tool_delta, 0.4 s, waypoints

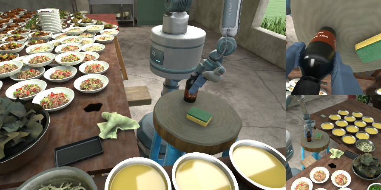R 244 475 733, -41 91 1, -4 0 -100, 63. Camera 1325, 1 57 82, 100 -1 0

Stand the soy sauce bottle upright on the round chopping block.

R500500500500500500527
